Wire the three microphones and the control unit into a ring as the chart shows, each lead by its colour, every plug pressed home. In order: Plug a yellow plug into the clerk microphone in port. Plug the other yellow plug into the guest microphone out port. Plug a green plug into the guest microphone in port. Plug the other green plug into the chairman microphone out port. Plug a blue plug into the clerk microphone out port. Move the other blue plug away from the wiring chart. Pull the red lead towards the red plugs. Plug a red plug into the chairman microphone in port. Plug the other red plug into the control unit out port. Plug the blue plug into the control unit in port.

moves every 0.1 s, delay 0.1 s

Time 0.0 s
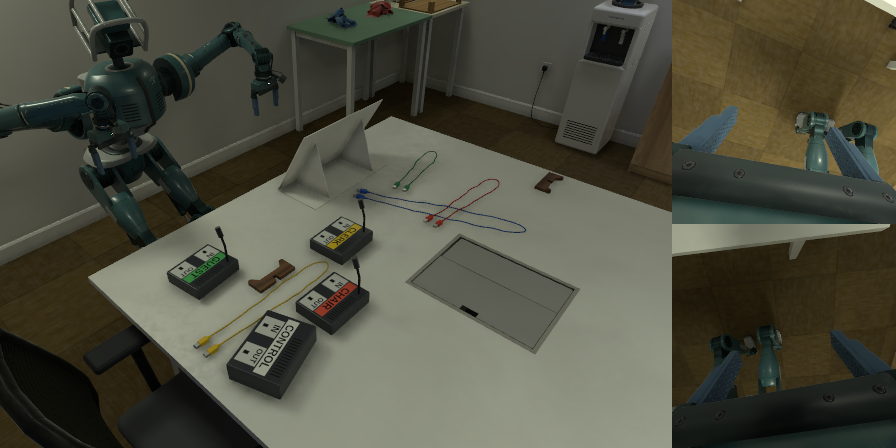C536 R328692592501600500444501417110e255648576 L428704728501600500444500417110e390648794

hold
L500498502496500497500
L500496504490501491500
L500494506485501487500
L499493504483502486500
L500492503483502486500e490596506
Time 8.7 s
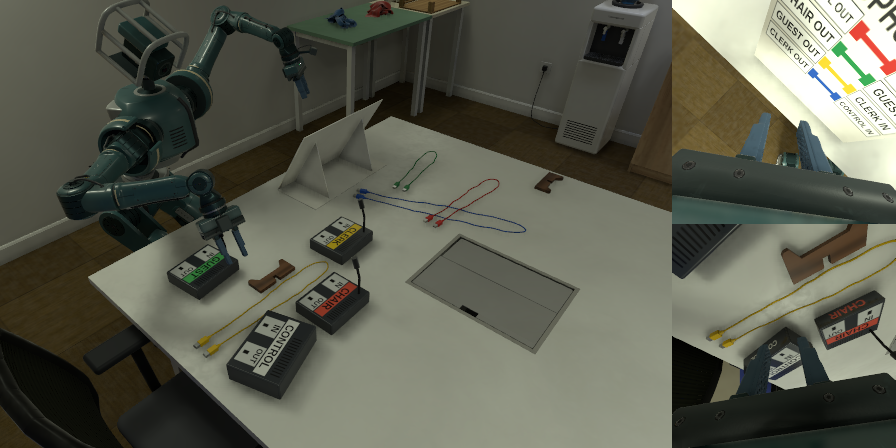C536 R434709495535586463584490554034e341666506 L471676694534594494482500402034e393621745

R491511475493533501500
R491511475493534501500
R491511476493534502500
R490512477493533503500
R490511478494533504500
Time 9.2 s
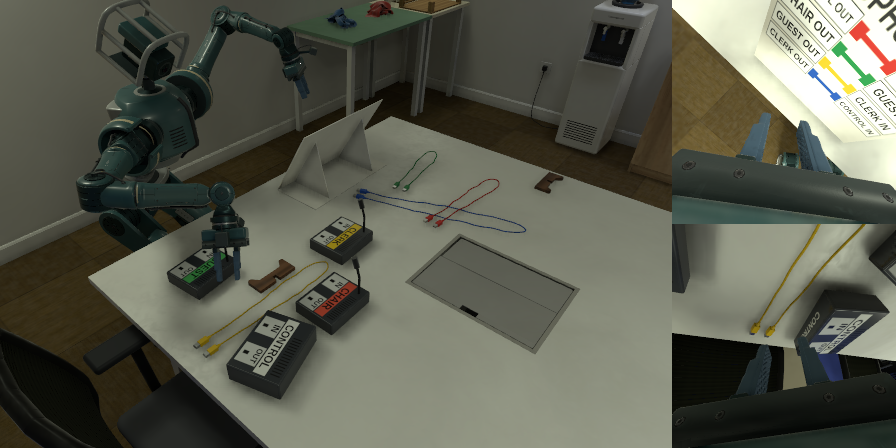C536 R430715481503580441600494498034e354662508 L471676695534594494482500402034e393621745

R490511479494533505500
R490512480495533505500
R491516481496532505500
R493526486497525504500
R496533491497516503500
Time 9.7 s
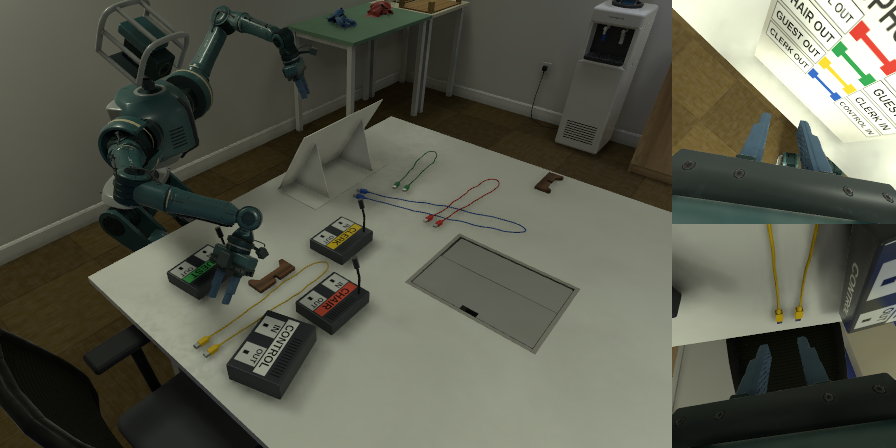C536 R424723469458572446579500438034e378665515 L471676695534594494482500402034e393621745

R498524495498508501500
R499509498
R500500500
hold
R499501498
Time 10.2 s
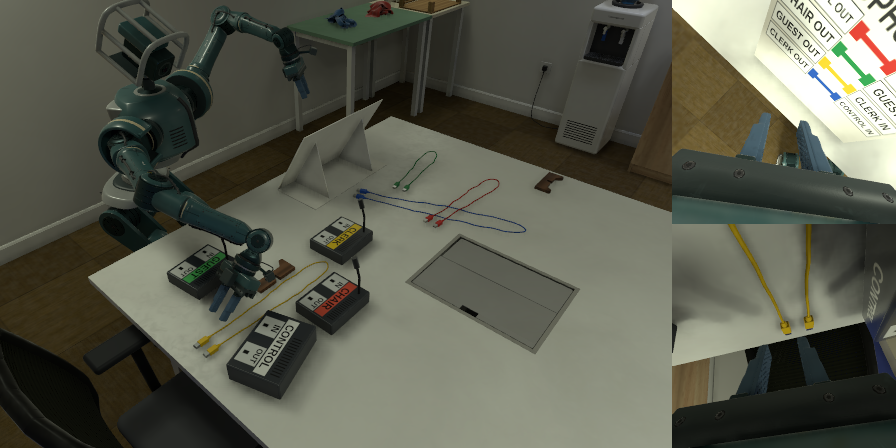C536 R423731468451571449572499430034e382669517 L471676695534594494482500402034e393621745

R492509490501498500500
R484518481501497500497
R482522478500497500500
R484520480499498500492
R488517485
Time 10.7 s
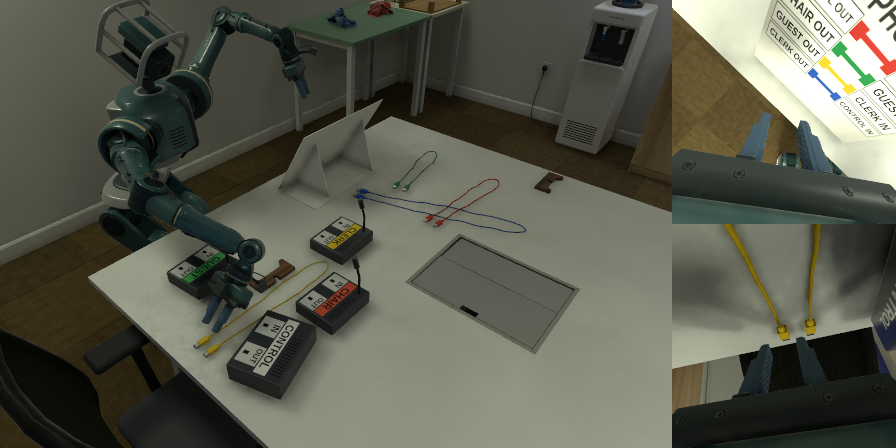C536 R417738460453571448574500433027e377672515 L471676694534594494482500402034e393621745

R491514490
R496508495
hold
R500500500
R500500501500500500489
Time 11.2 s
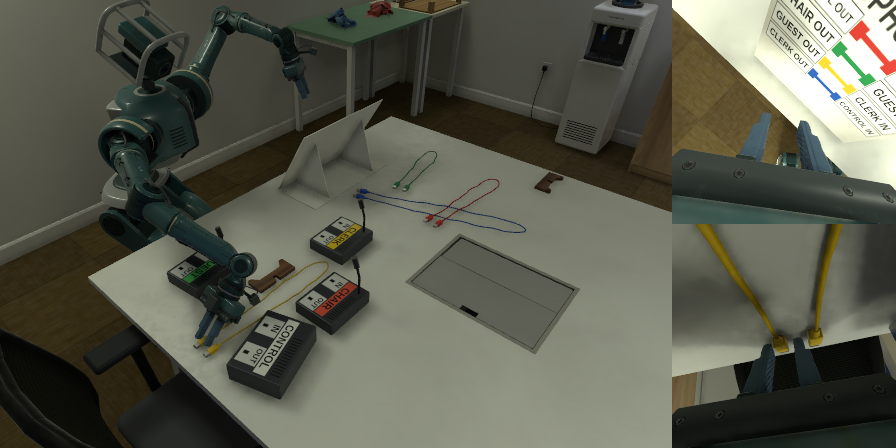C536 R414743457453570447574500433025e377674514 L471676695534594494482500402034e393621745

hold
R500500500
hold
hold
R500502500
R500504500
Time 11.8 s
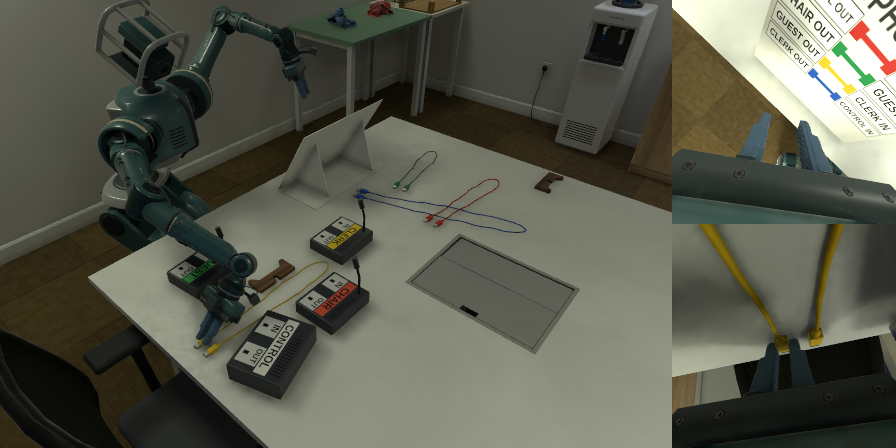C536 R414743457453570447574500433015e377674514 L471676695534594494482500402034e393621745

R500507500
R500509500
R500508500
hold
hold
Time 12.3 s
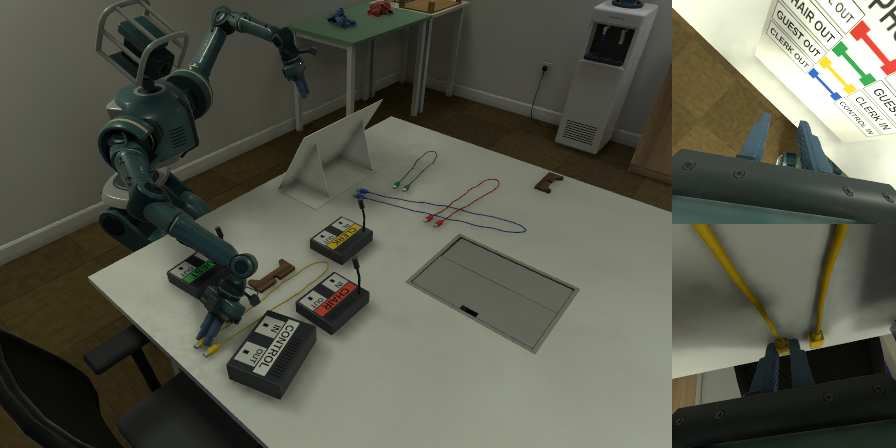C536 R414743457452570447574499433015e378675515 L471676695534594493482500402034e393621745

R500505500502499499493
R500503500
R500502500501500500500
hold
hold
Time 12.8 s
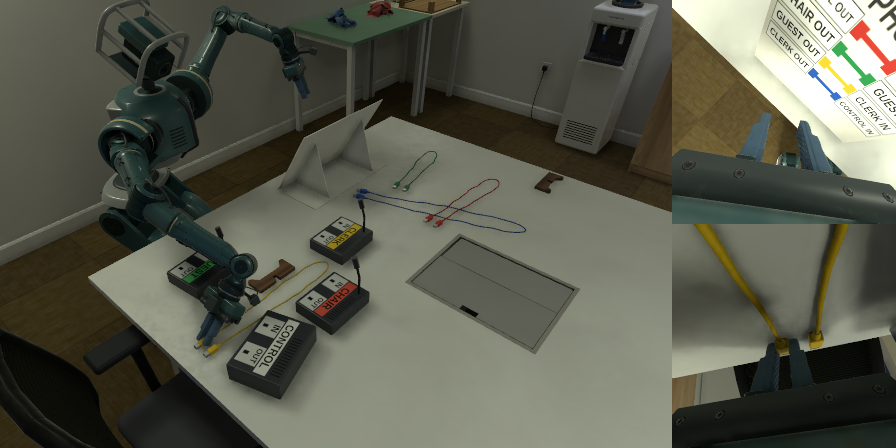C536 R414743457452570447574500433014e377675515 L471676695534594493482500402034e393621745

hold
hold
R500485500
R502468503501500499500
R511460516505500495500
R522464531509499492500
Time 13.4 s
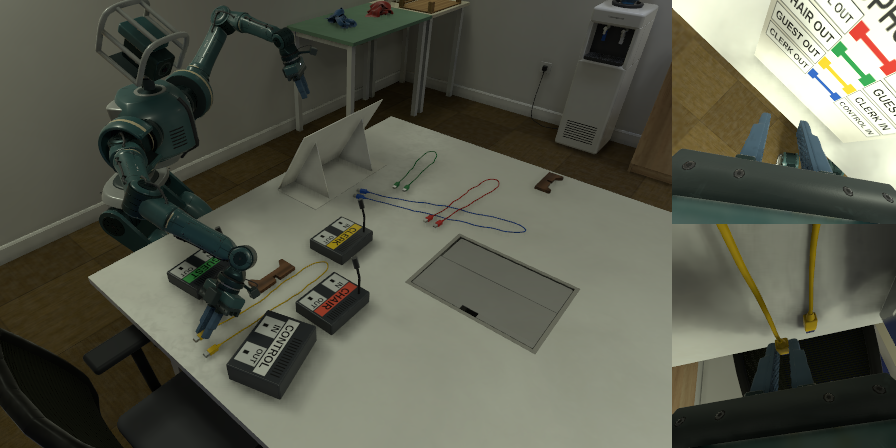C536 R415735458454572448574500433014e375672514 L471676694534594494482500402034e393621745

R532471542512499490500
R536476546514500489500
R537478549515500488500
R538478550515500487500
R538478550515499487500
